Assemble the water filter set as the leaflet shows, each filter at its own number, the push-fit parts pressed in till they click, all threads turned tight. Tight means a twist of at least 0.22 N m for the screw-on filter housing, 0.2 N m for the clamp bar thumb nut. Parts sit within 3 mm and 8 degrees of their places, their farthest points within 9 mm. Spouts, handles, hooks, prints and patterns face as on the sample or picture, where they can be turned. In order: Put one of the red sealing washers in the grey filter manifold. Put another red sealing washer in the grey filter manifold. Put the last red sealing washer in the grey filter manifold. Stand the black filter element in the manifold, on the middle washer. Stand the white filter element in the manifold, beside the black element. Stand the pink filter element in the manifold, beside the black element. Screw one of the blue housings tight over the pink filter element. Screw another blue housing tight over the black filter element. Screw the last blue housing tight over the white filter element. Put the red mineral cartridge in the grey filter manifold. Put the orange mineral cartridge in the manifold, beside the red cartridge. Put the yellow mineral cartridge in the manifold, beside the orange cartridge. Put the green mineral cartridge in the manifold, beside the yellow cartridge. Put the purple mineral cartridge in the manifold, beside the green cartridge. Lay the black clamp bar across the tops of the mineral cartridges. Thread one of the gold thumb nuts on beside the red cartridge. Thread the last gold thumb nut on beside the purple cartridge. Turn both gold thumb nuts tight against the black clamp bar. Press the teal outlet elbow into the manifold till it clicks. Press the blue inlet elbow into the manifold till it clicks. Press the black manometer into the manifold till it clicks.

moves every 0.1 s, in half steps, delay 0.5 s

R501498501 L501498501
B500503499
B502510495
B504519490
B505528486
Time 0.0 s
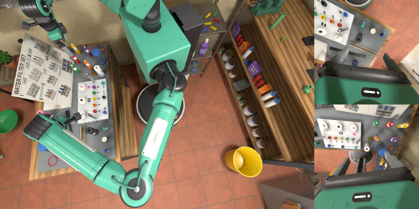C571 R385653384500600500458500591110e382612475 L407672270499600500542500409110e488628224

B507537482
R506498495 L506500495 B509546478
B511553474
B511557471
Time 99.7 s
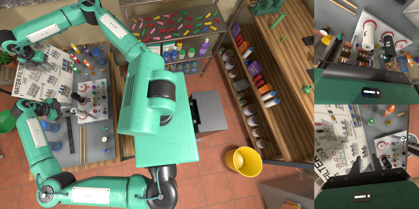C571 R347672361500600504600500508035e425623408 L382691307543587524453499588050e410650215

R458478404507494502500 L542488396490512519500
R458492407507494502500 L542490396490512519500
R460510413507496502500 L542492396490514519500
R469536426506496500500 L543492398493514519500
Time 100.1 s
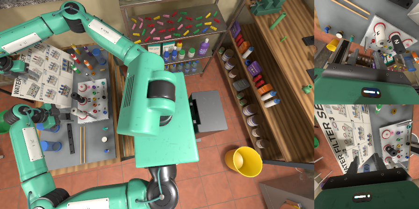C571 R336661338499600509599500512049e410616384 L389683290533593516459499591050e412643195

R478562448504496502500 L542494399493512519500
R488584471 L540498409493510519500
R496600490 L533500423493510517500
R501606499e492548497 L525500443496508511500
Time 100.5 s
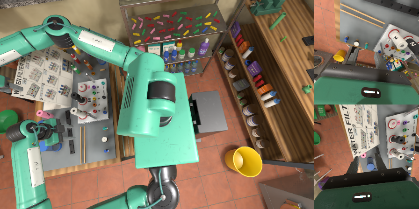C571 R327658320499599514599499516049e403615366 L396681270521597509466499594050e417639179

R503610503 L516500464498506507500
R504600502 L510500481
R504588502 L505500493499500501500
R503566503
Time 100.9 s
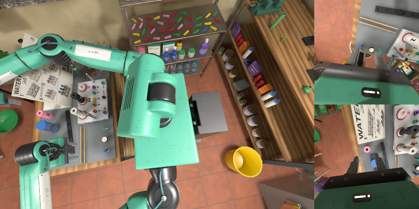C571 R321670308498599517598499518049e399622351 L404680248506600502475499597050e428637159

R503542503 L503498503
R504520502
hold
hold
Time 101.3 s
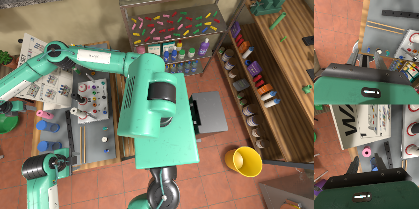C571 R321693307498599517598499518049e398632352 L408680239500600501480499598050e435637150

hold
hold
hold
L501500504
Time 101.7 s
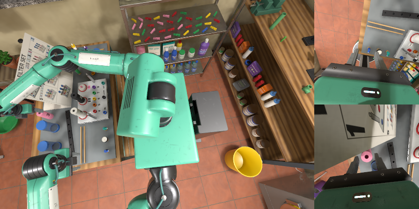C571 R320704308498599517598499518049e397637352 L408680239500600500479500598050e435637151

R503496503
hold
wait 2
R500524503
R498548504
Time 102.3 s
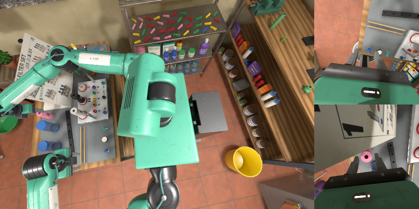C571 R320704308498599517598499518049e397637352 L408681239500600500479500598050e434637151

R501548504 L501498501
R501530501
R504514502
hold
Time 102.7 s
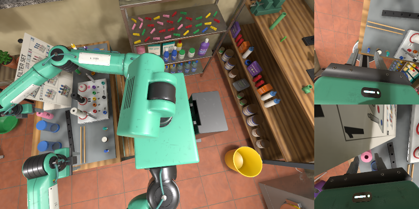C571 R320706308498599517598499518049e397638352 L408681239500600500479500598050e434637151

hold
R503498500500500500483
hold
R503498500
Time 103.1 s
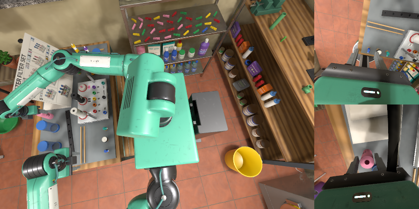C571 R320714308498599517598499518049e397643351 L408681240500600500479500598050e434637151

hold
R503494500
R503476500
R501454501
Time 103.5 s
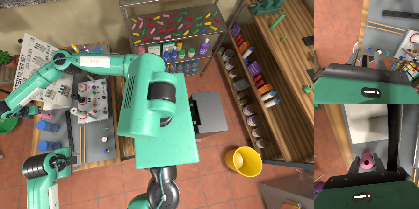C571 R320714308498599517598499518037e397643351 L408680240500600500479500598050e434637151

R501426501
R504404502
R504392502
R503392503
R501390501
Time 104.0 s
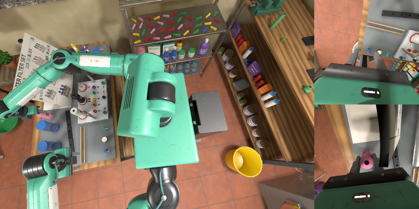C571 R320711308498599517598499518037e397642351 L408681240500600500479500598050e434637151

R503390500
R506390500
R511392504
R524396509500498500500
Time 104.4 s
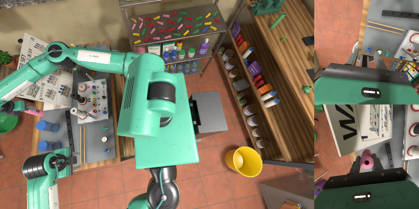C571 R320688308498599517598499518037e398630352 L408680240500600500479500598050e434637151

R537408518
R556432528500496500500
R573454537500496500500e525470579
R584486546500494500500e530480594
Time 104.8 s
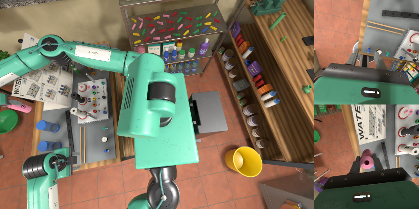C571 R320667308498599517598499518037e399621351 L408681240500600500479500598050e434637151

R586512552499494499500
R583532558499494499500
R577546563499494499500
R570554564500494497500
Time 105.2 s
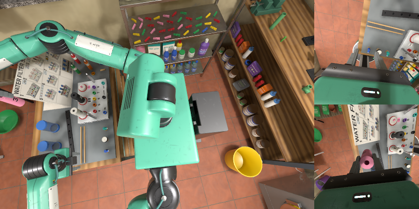C571 R330650312497599517598500520037e403611358 L408681239500600500479500598050e434637151

R564560563500494497500
R557566564500494500500
R551570567500494500500
R547572568
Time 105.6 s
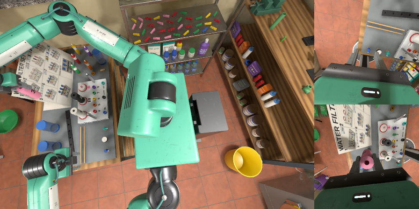C571 R347654324495599517597501525037e410609380 L408680240500600500479500598050e434637151

R543572566500496497500e540536558
R537576563500494500500e539536551
R529578557500496500500e536536543
R523574547500498500500e528532531
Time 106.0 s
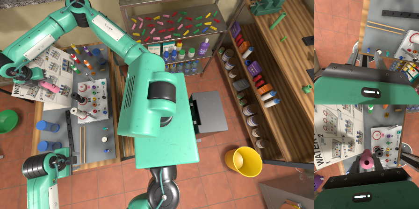C571 R360667338495599516596500530037e419616399 L408681240500600500479500598050e434637151

R518562532500498500500
R512544516
R505524506
R503510500
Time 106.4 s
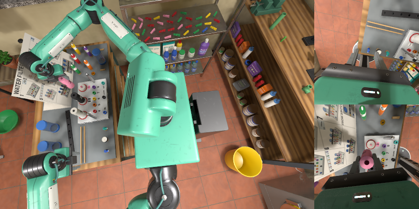C571 R368684352495599516594500533037e429624413 L408680240500600500479500598050e434637151

hold
hold
hold
R501496499
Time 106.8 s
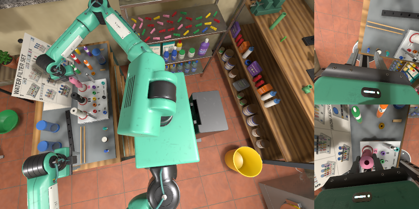C571 R371697358495599516594500534037e434631419 L408680240500600500479500598050e434637151

hold
R502496496
R500496494
hold
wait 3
